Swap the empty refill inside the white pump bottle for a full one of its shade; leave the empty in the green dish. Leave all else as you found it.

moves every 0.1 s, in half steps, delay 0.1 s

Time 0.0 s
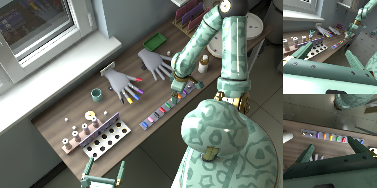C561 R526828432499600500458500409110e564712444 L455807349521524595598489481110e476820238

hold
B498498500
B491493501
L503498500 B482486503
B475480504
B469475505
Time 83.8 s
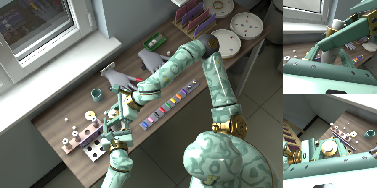C561 R455792385429568483489513599039e548761442 L461802390486523596599500514066e454768269

L514478408
R512500508 L513480418
R530508527503502500500 L512484438
R550516547503504500500 L509490463
R566522561503506500500
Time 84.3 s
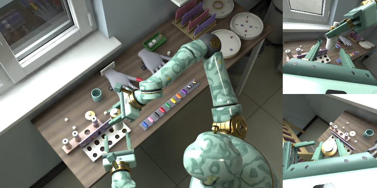C561 R458793387428568484490512599039e552762443 L464797369486522596599500515066e457764249

R574526568503506500500e586562533 L503498497
R577528570501506499500
R575528569503506497500
R575526569504506498500
R577526570503508500500
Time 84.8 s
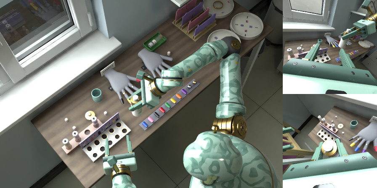C561 R477801406428568490495510599039e575779451 L465797367486523596599500514066e457763246

R575528569503508500500
R574528571504506498500
R574526571503506497500e569592470
R574526571501506499500e570586460
R574526571503508500500
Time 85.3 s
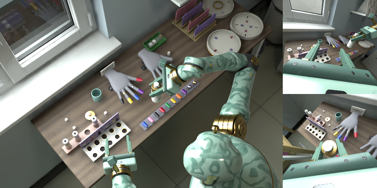C561 R498809426427569496502507600039e598806447 L465797367486523596599500514066e457763246

R575526572504508498500
R575526572504506498500
R575528575503506500500
R574528573503508500500
R575526572503508500500
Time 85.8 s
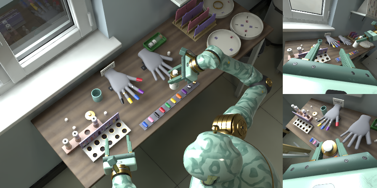C561 R518817445427568503508505600039e613824433 L465797367486523596599500514066e457763246

R577526573503506500500
R575526575504506498500
R574526573504508498500
R577528573503508500500
R577526573503508500500
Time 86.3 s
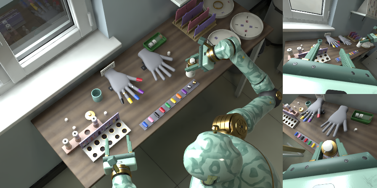C561 R539825465428568509514502599039e622829422 L465797367486523596599500514066e457763246

R565536563
R542552543503504500500
R523556523
R509542508
R503524500500500500515
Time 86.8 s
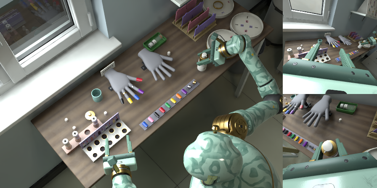C561 R553837479428568514519500598039e626831416 L465797367486523596599500514066e457763246

hold
hold
hold
hold
hold
R518482497
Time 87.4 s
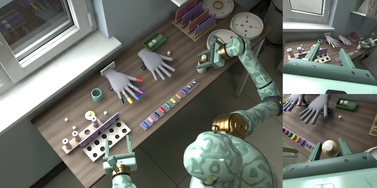C561 R553840479428568514519500598054e626832415 L465797367486523596599500514066e457763246

R538464493
R556448488
R564436488499500499500
R567432487
R562432488
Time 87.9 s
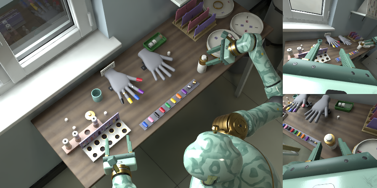C561 R564829477428568514519500598054e630826412 L465797367486523596599500514066e457763246

R549444490e515470495
R532460494e507482498
R515478498
hold
R501500499
